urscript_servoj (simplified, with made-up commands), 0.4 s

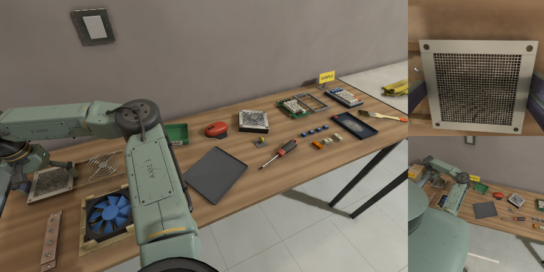R joints 7 96 -93 82 -85 92 -108, 715 314 9, 0 -7 -100, -5 100 -7, 120. Torso joints 610. Base. Head -20 44. Camera 233 -28 544, 68 -25 -70, -34 -94 0
servoj([0.1170, 1.6679, -1.6168, 1.4273, -1.4899, 1.6063, -1.8842])
rq_move(0)
set_torso([0.610])
set_base([0.000, 0.000, 0.0000])
set_head([-0.3490, 0.7685])

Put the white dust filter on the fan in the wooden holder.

servoj([0.1641, 1.6540, -1.5889, 1.4684, -1.4875, 1.5616, -1.8873])
